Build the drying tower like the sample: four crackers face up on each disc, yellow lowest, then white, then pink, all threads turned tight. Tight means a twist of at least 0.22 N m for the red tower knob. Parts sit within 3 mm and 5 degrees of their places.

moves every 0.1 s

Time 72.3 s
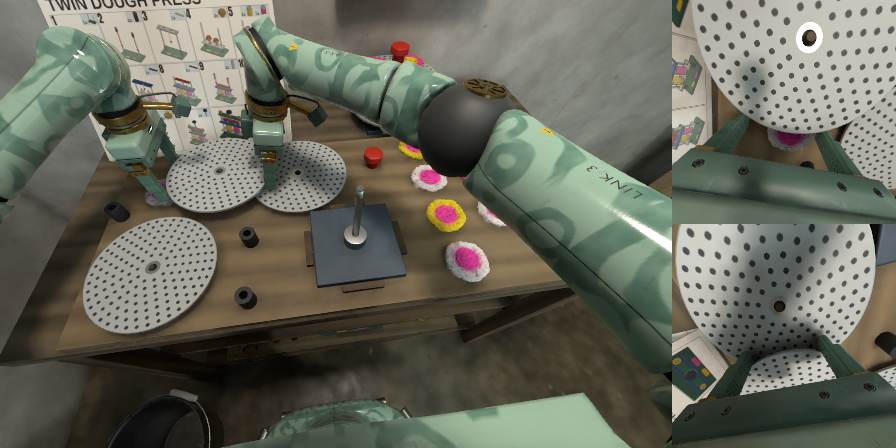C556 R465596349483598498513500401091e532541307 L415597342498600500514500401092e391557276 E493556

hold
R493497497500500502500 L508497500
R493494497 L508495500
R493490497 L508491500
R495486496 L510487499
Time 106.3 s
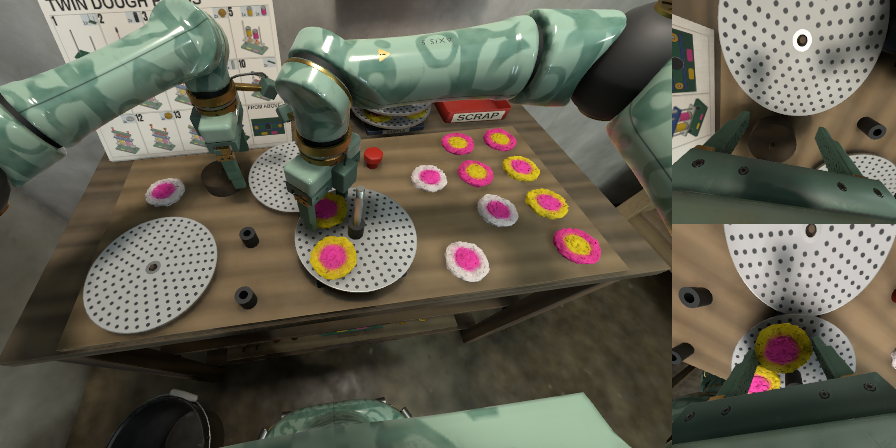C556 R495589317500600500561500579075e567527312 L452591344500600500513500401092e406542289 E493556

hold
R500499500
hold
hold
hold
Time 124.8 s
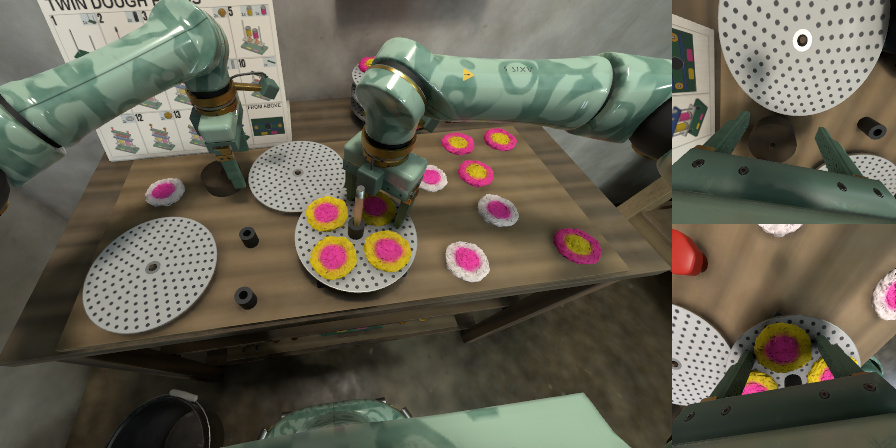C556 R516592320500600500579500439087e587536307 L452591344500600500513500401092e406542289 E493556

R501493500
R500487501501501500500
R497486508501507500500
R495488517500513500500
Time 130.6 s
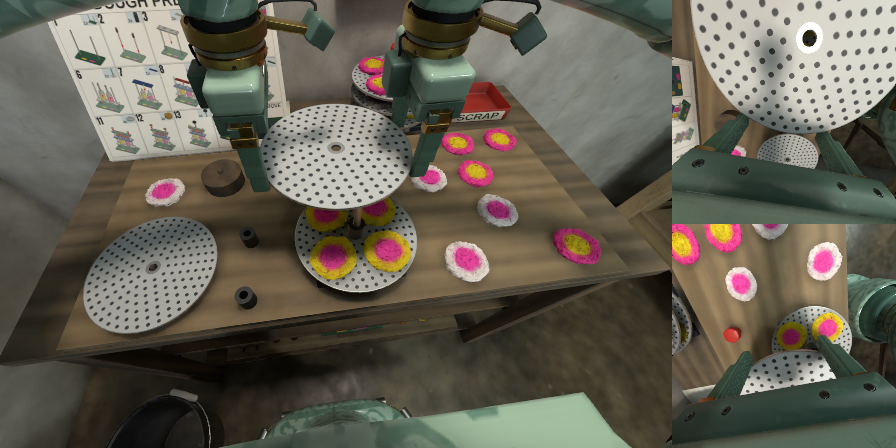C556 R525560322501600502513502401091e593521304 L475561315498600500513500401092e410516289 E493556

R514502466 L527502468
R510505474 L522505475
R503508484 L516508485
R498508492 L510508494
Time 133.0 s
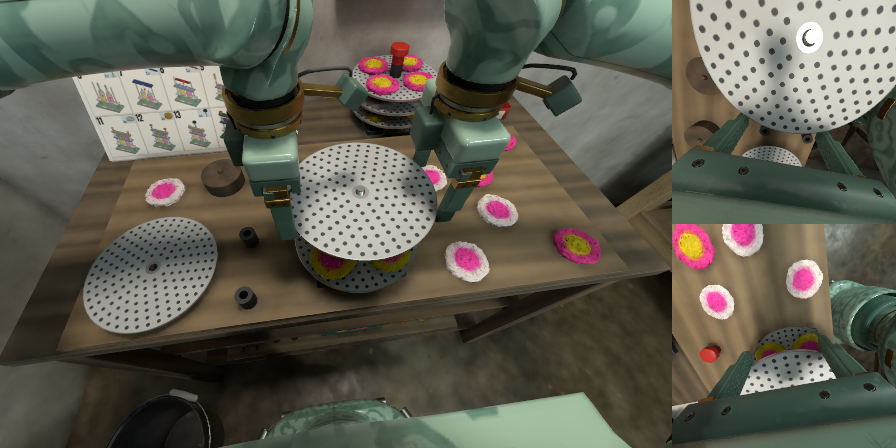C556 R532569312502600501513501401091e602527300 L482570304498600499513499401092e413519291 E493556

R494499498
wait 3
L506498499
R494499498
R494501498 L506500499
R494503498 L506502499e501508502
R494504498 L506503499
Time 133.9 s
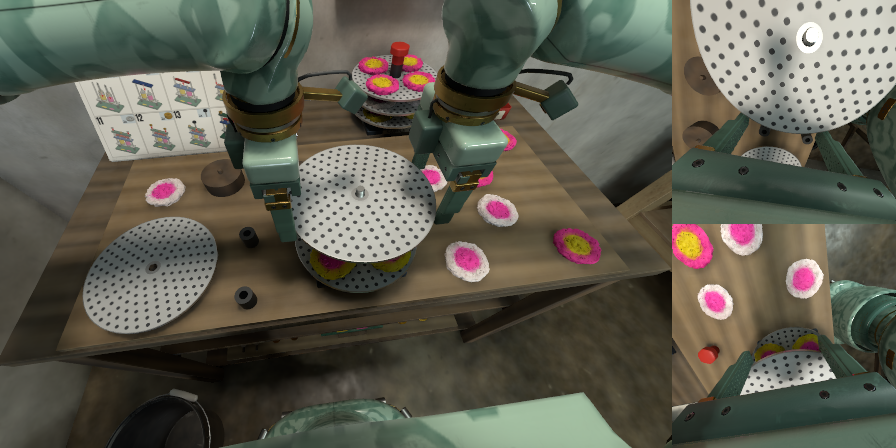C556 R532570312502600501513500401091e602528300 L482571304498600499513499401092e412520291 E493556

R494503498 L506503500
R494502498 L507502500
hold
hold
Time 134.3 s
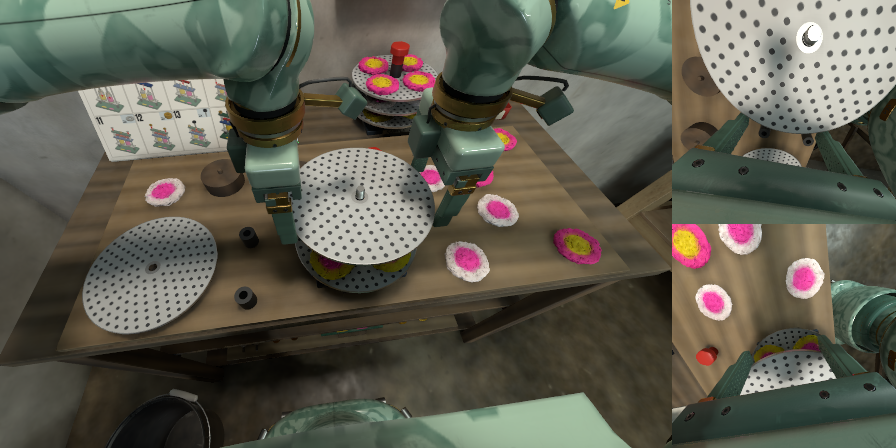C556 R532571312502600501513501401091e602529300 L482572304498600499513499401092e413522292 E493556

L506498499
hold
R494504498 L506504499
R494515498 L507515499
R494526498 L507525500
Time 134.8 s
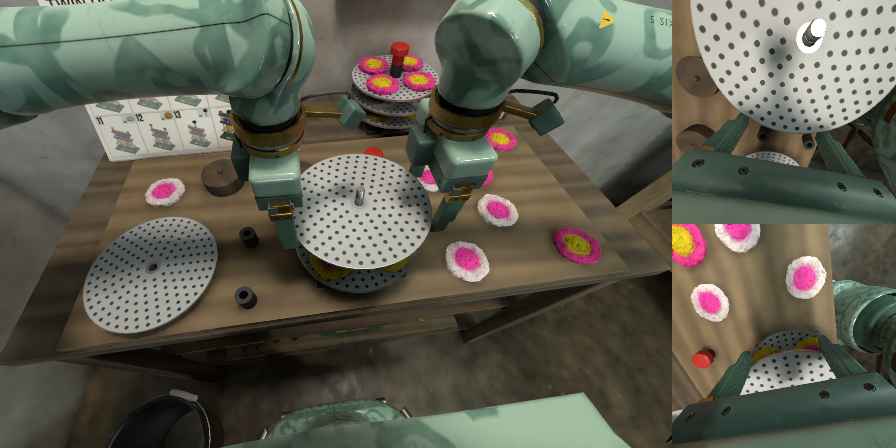C556 R532576312502600501513500401091e602531300 L482577304498600499513499401092e412524292 E493556

R494531498 L506531500
R494528498 L506527500
R494519498 L506518499
R495509498 L506509499
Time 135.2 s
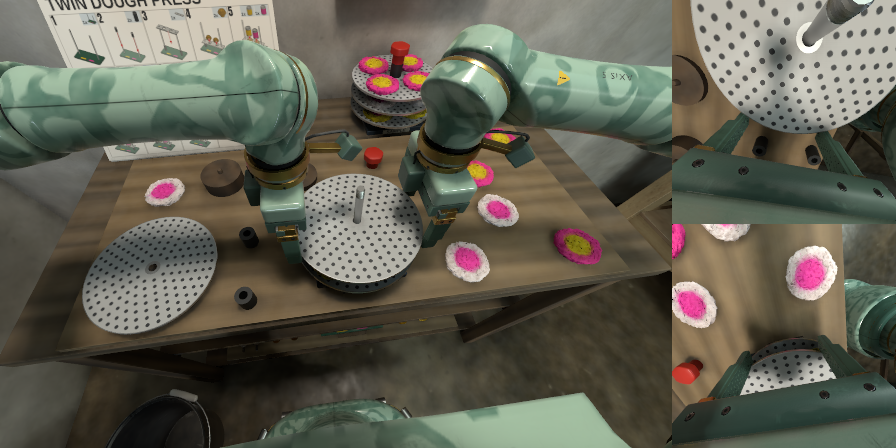C556 R532586312502600500513500401091e602537299 L482587304498600499513499401092e412533292 E493556

R496502498 L505502499
R497499499 L503499499
R500499499 L500499499
R504499500 L496499499
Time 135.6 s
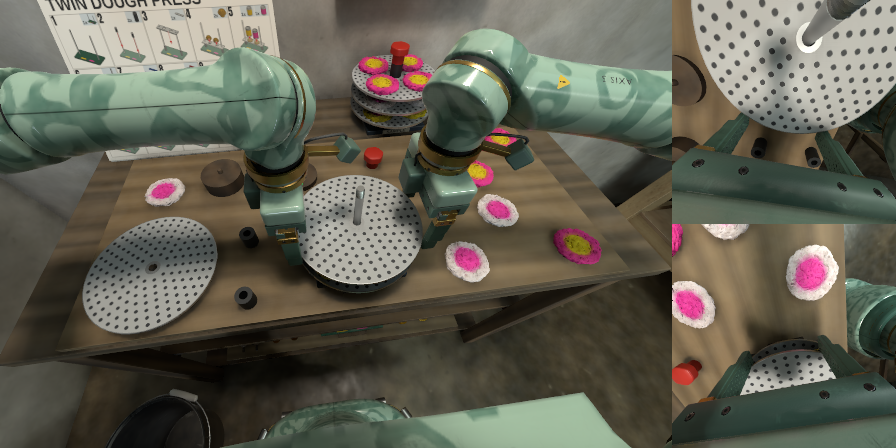C556 R533587312501600500513500401091e603538299 L482587304499600499513499401092e411534292 E493556

R507499500 L493499499
R507499500 L493499499
hold
hold
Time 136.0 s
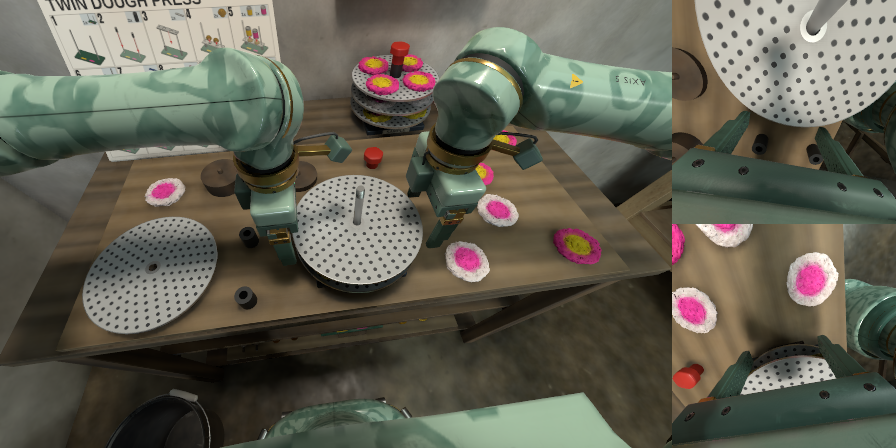C556 R535587312500600500513500401090e605538297 L480587304500600500514500401092e409534291 E493556

hold
R500490500 L500490499
R502482499500498500500 L498482499e498490499
R508485494500491500500 L489485502
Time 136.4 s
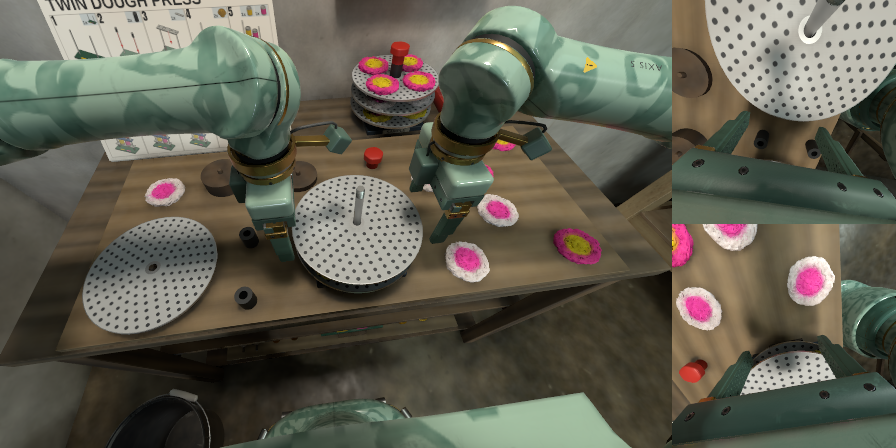C556 R535582312500600500515500401090e605536297 L479583304500600500514500401092e409531291 E493556

R516496489500483500500 L478496505500500500493
R523506484500475500500 L469508508
R526512482500470500500 L465514509500501500460
R528516480500468500500 L466516509500501500461
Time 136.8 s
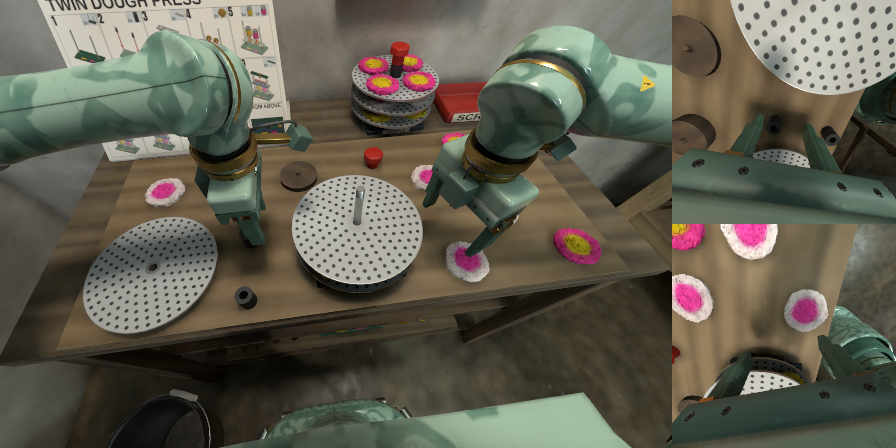C556 R545585305500600500550500414090e614535290 L466586307500600500513500401046e399534286 E493556

R529518480500468500497 L470516508
R526517483500472500500 L482510505
R520514487500478500500 L494503501
R511508492500487500500
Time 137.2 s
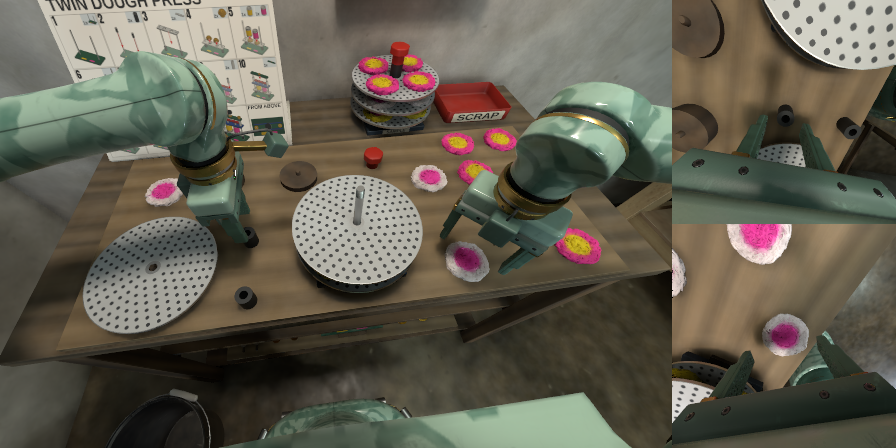C556 R555592299499600500578501438087e624536279 L460590309500600500513500401046e393538282 E493556

R504503496 L500499499
R500500499
hold
hold
hold
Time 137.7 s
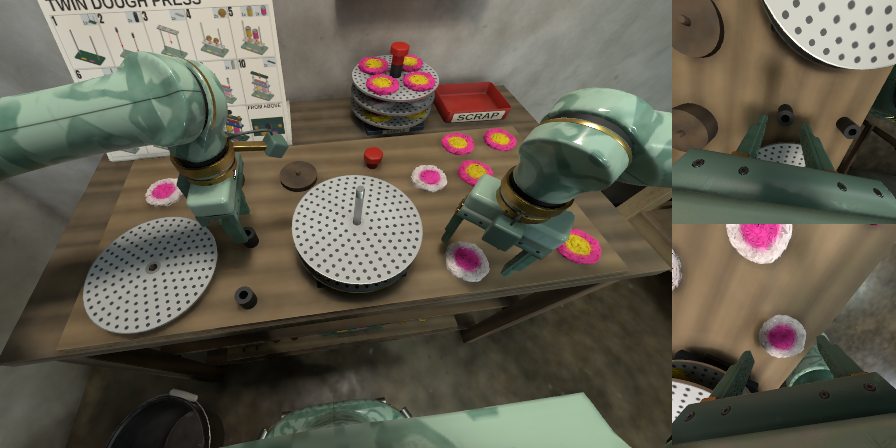C556 R555593299500600500579500439087e625536278 L460590309500600500513500401046e393538282 E493556

L501510499500500500494
L502519499500500500491
L502522499
L501519499
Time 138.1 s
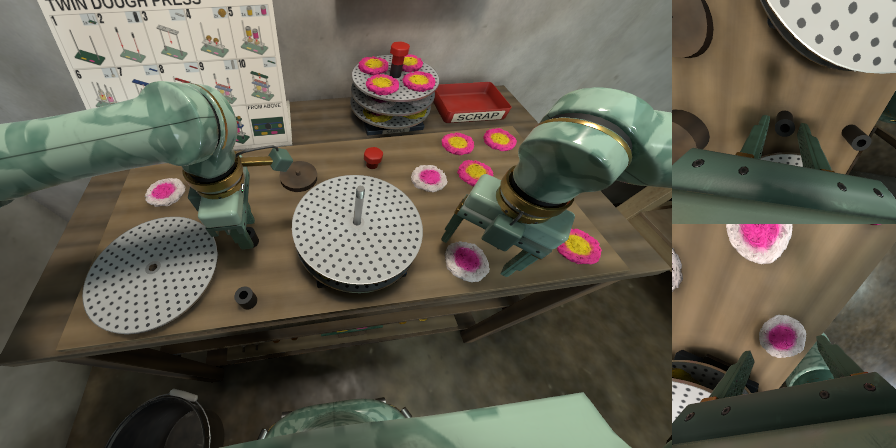C556 R555592299500600500579500439087e625536278 L461596309500600500513500401040e394542282 E493556

L500511499
hold
hold
L500500499500500500463
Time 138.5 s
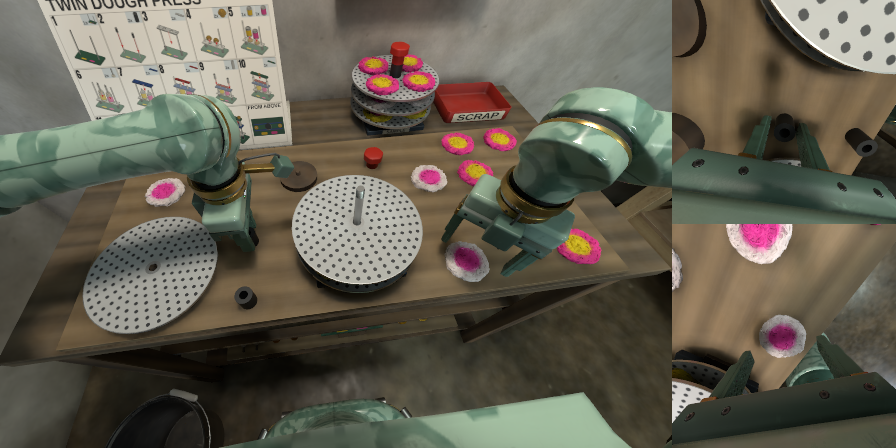C556 R555592299500600500579500439087e624536278 L461599309500600500513500401026e394544282 E493556

Le500504500
hold
hold
hold
hold
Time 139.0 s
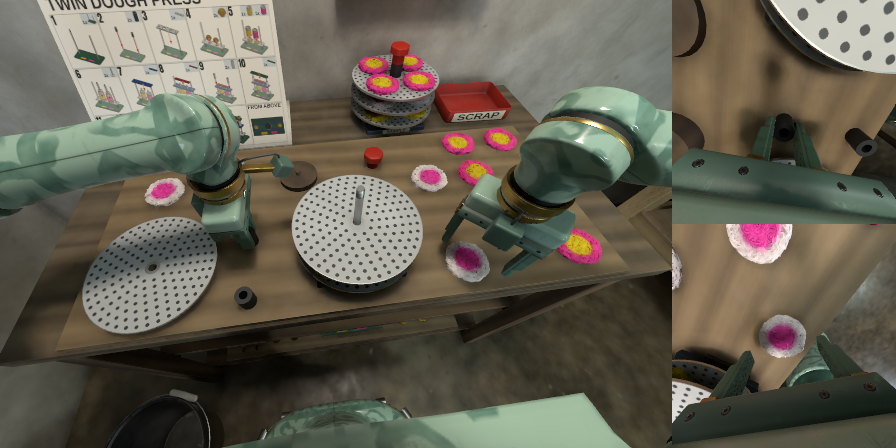C556 R555592298500600500579500439087e625536278 L461599308500600500513500401026e394545281 E493556

L500493500
L502485500
L509476499
L518469499
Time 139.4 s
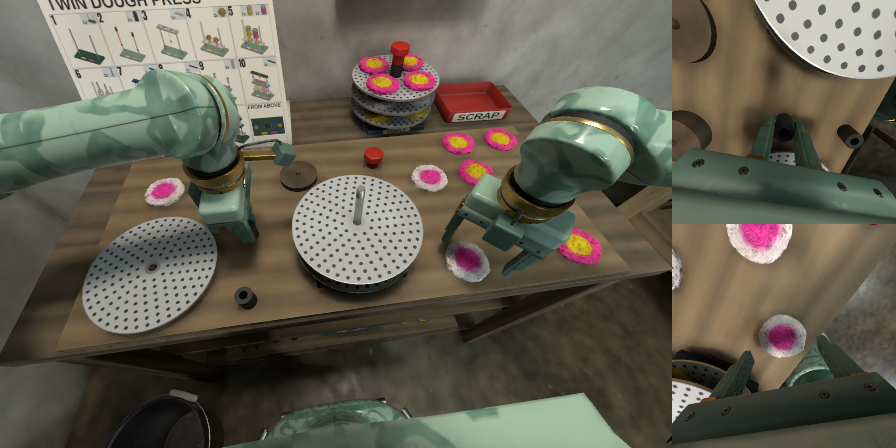C556 R555592298500600500579500439087e625536278 L462593308500600500513500401026e395541283 E493556

L527463499
L534459499
L540458498
L544457498
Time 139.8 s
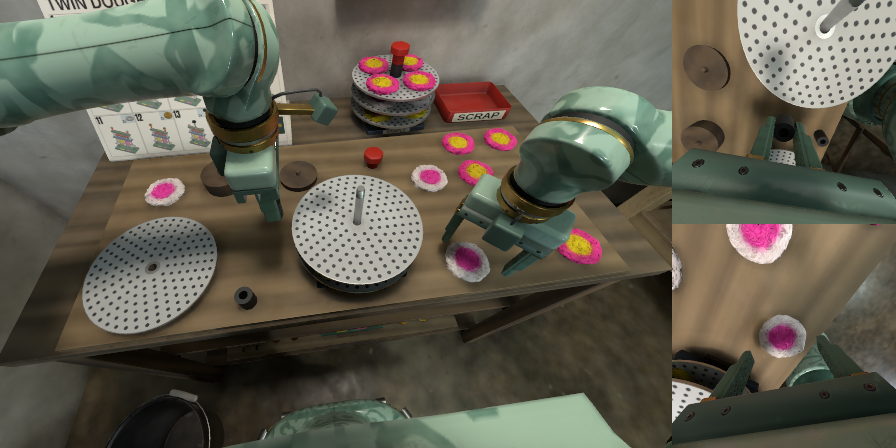C556 R555592298500600500579500439087e625536278 L478575308500600500513500401026e406527290 E493556

L546459498e542469512
L546462498e544472509
L545468498e544476506
L543475498
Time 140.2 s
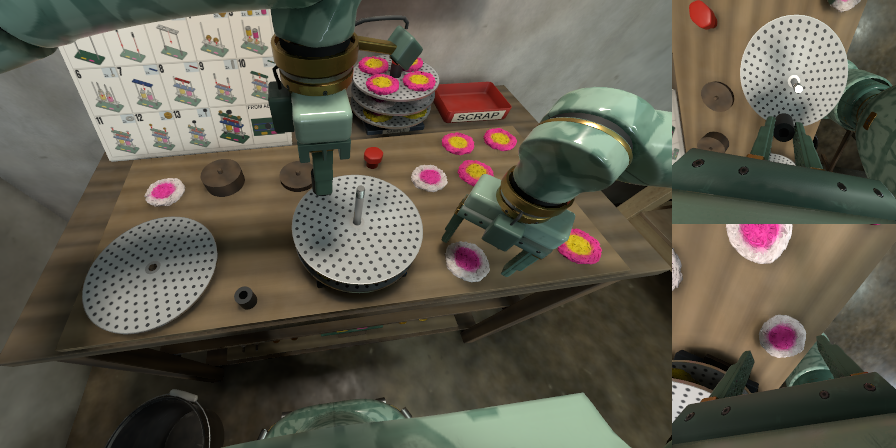C556 R555592298500600500579500439087e624536278 L497560308500600499513499401026e424515294 E493556

L538484498
L531492499
L518500499
L507505499
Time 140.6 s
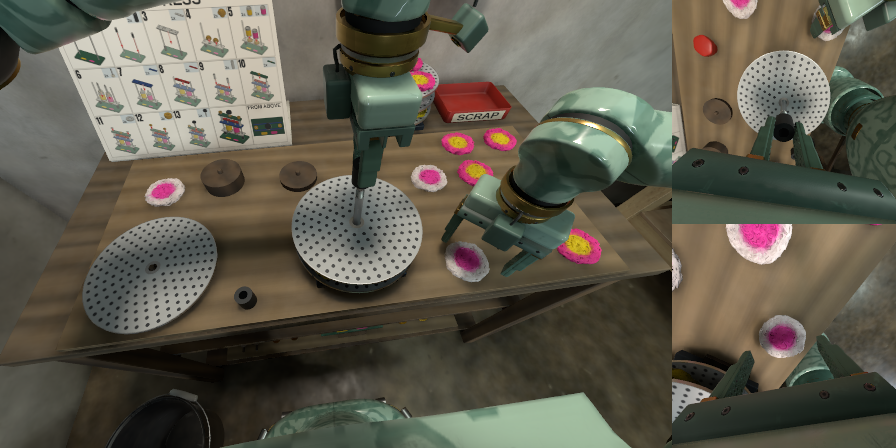C556 R555592298500600500579500439087e624536278 L507558308500600500513500401026e437511294 E493556

L500505499
hold
L500500500
L500500500
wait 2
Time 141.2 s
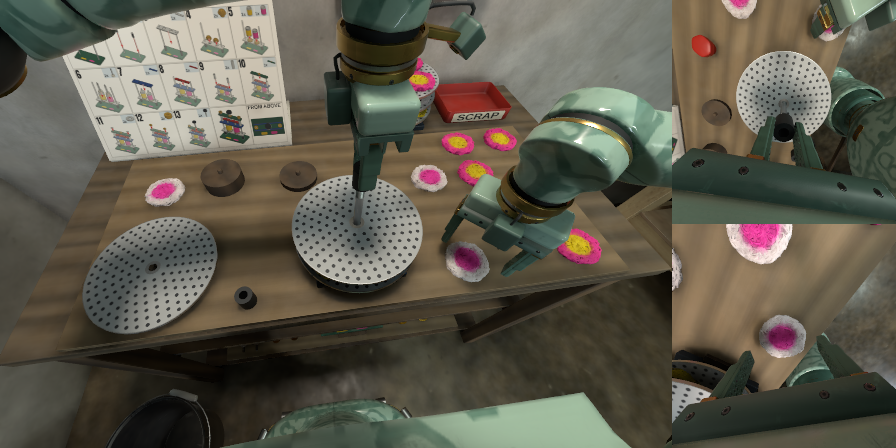C556 R555592298500600500579500439087e624536278 L508559308500600500513500401026e437512294 E493556

hold
L500500499
L499503500
L499504500
L499504500
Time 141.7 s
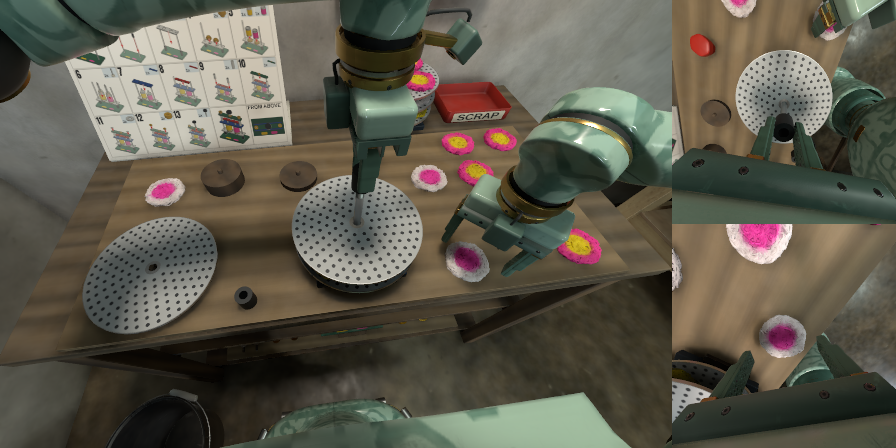C556 R555592298500600500579500439087e625536278 L507560308500600500513500401026e437513295 E493556

L499504500
L500504499
L500504499
L500504499
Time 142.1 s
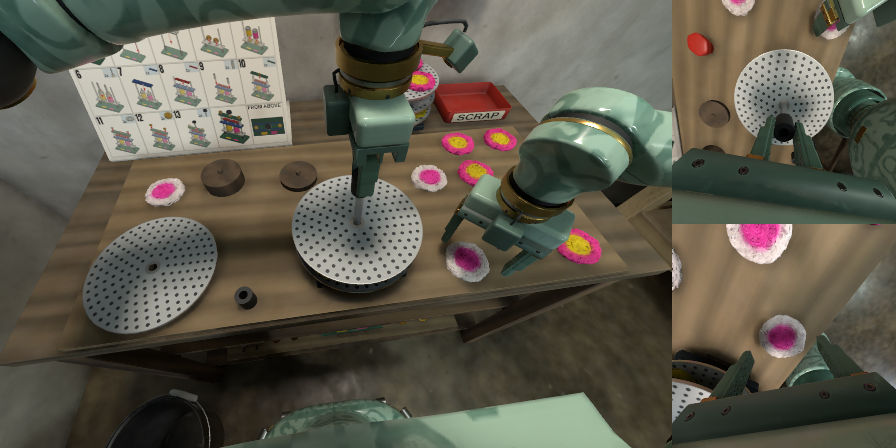C556 R555592298500600500579500439087e625536278 L507562308500600500513500401026e437514295 E493556

L500504500
L500504500
L500503499
L500502499
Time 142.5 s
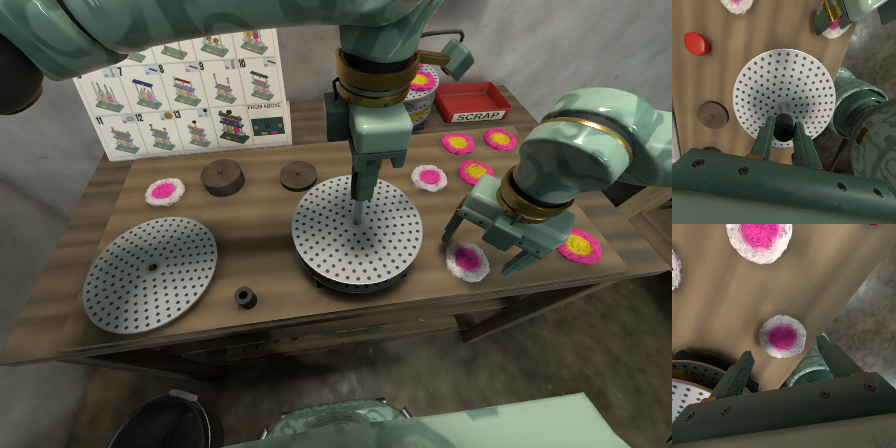C556 R555592298500600500579500439087e624536278 L507564308500600500513500401026e436515295 E493556

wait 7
L500499499
L500500499
L500502499
L499504499
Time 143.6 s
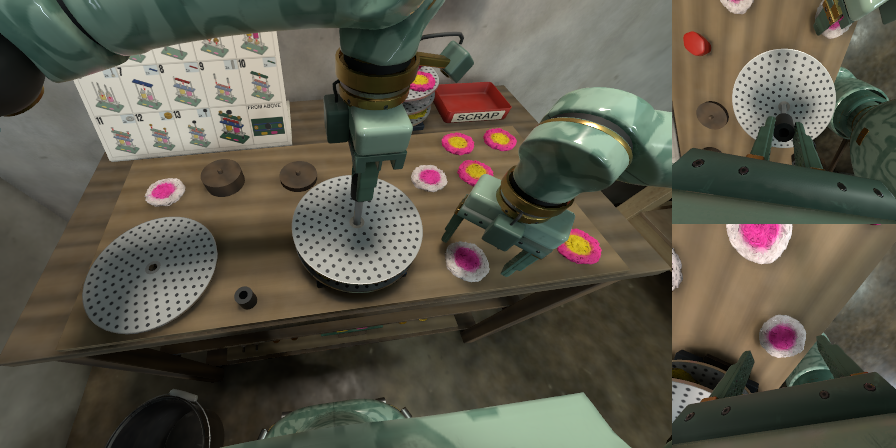C556 R555592298500600500579500439087e624536278 L507565308500600500513500401026e436516295 E493556

L499505499
L500504499
hold
L500500500
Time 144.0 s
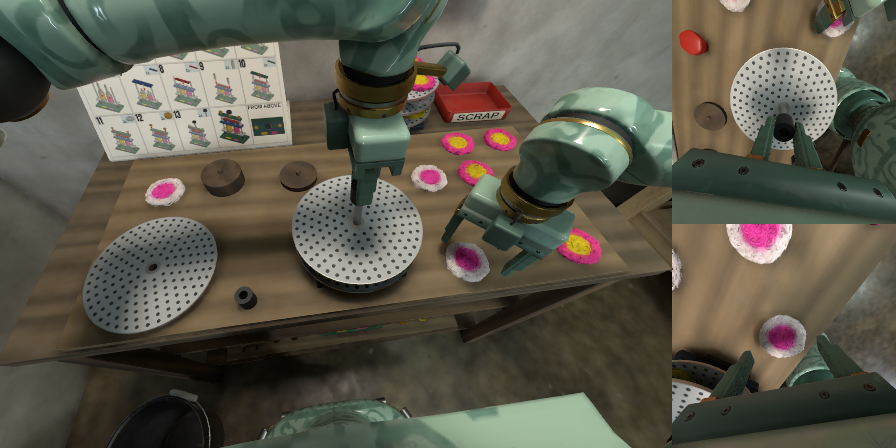C556 R555592298500600500579500439087e624536278 L507566308500600500513500401026e436517296 E493556

hold
hold
L500510499
L500521499
L500529500
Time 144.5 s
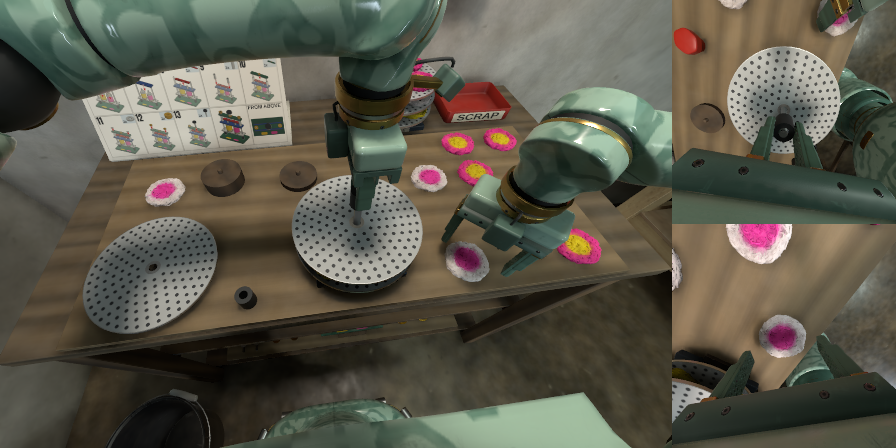C556 R555592299500600500579500439087e624536278 L507571308500600500513500401026e436520296 E493556

L500529500e499525503
L500523499501500500500
L500514499
hold
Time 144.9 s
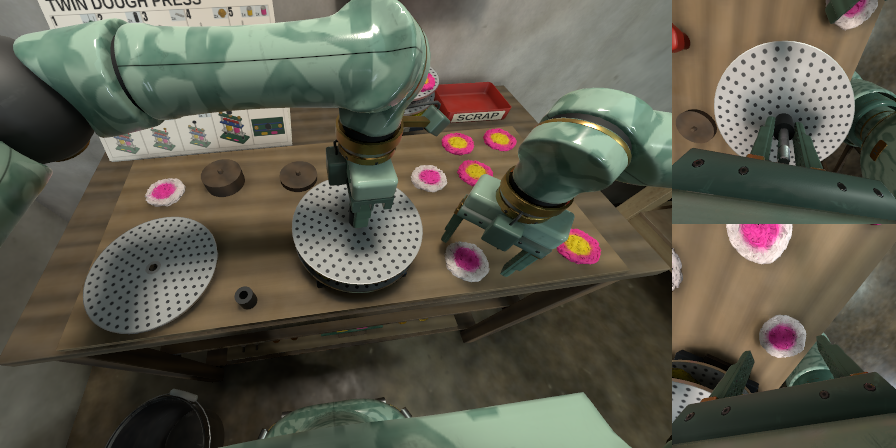C556 R555593299500600500579500439087e624536278 L507580308500600500513500401026e436528297 E493556

hold
hold
L499499499500500500518
hold
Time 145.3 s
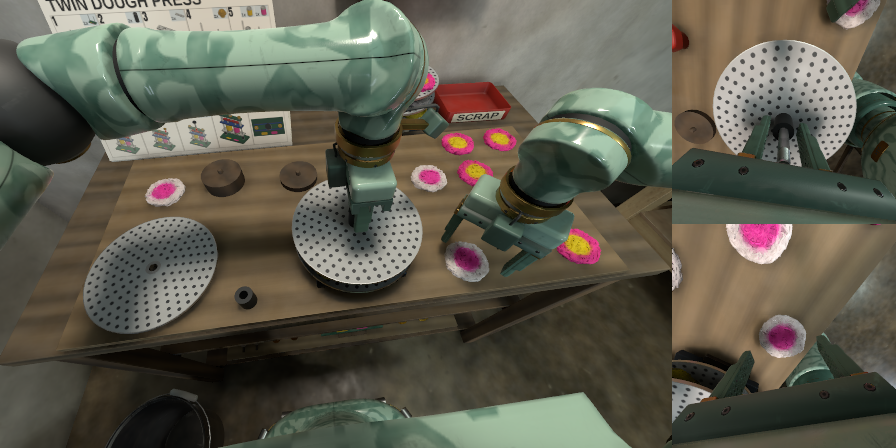C556 R555593299500600500579500439087e624536278 L507581308500600500513500401044e436528297 E493556

L500500500
hold
L500496499
L500490499
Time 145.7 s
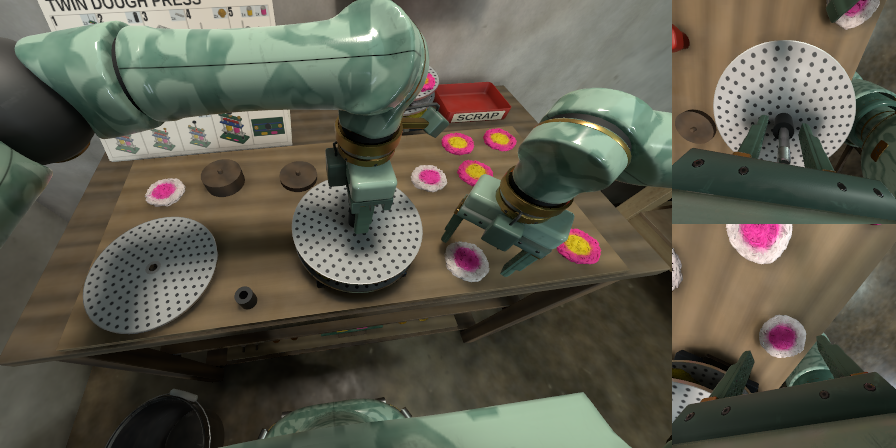C556 R555593299500600500579500439087e624536278 L507581308500600500513500401044e436528297 E493556

L493485499
L481483498500501500500
L466485499
L456490504
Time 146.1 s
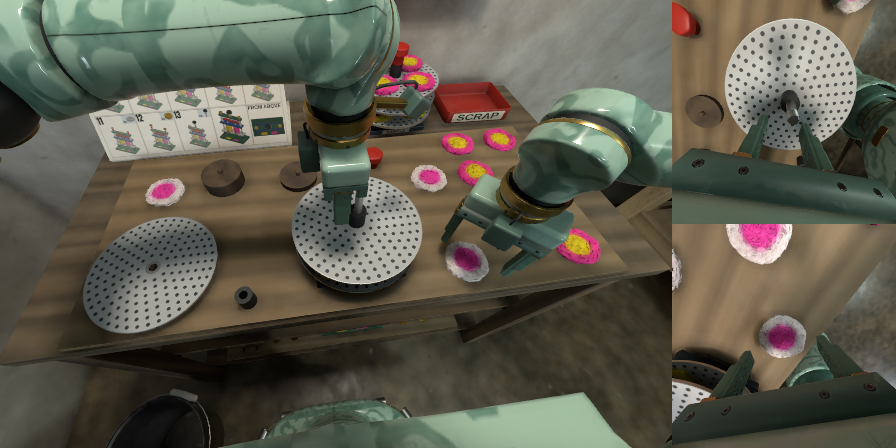C556 R555593299500600500579501439087e624536278 L497574308500600501512501401044e428523296 E493556

L448496509
L443501513e451510487
L440506516499501500508
L438510519
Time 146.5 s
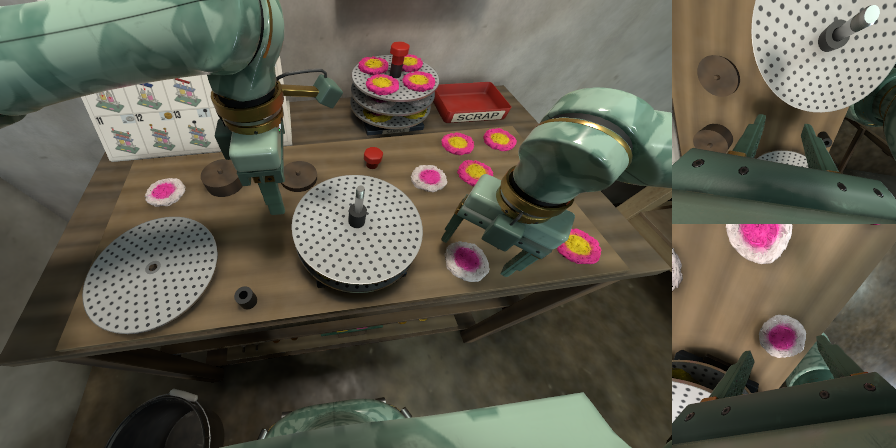C556 R555592299500600500579501439087e625536278 L474575314501600500511500401052e408526291 E493556

L438512520500500501510
L439514521
L440515522500500501510
L441516523
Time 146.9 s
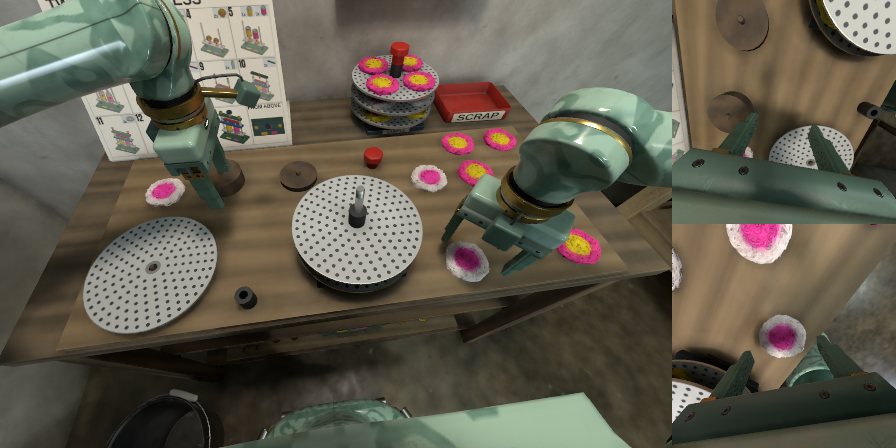C556 R555592299500600500579501439087e625536278 L448581323501600500511500401071e392533281 E493556

L441517522500499500510
L441518523
L444518522501499501507
L449517521
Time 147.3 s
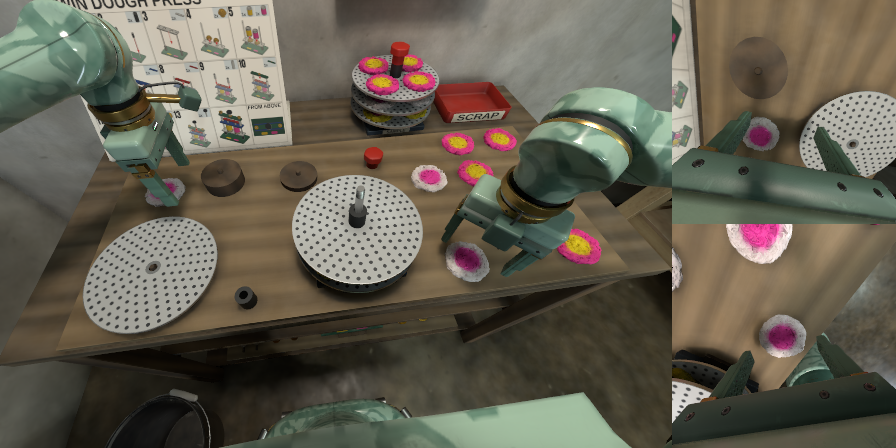C556 R555592299500600500579500439087e625536278 L425588332500600500512500401088e384540274 E493556

L457514518
L464512515
L476508510
L489503505
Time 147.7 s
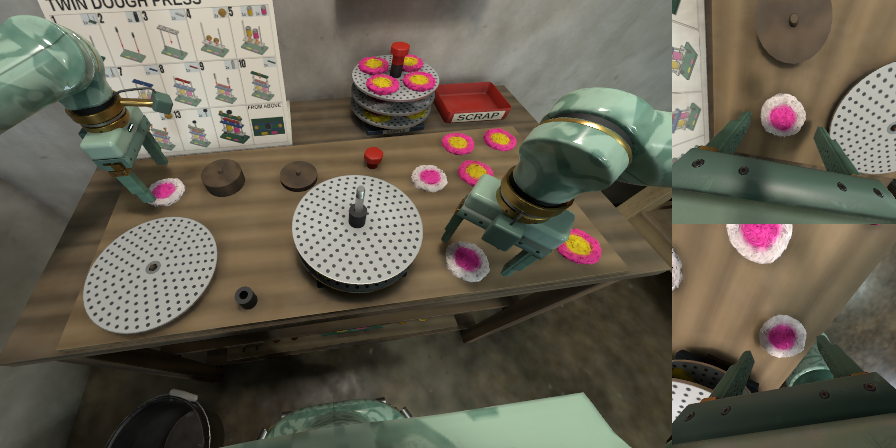C556 R555592299500600500579500439087e625536278 L412593337500600500512500401088e382543271 E493556

hold
hold
hold
hold
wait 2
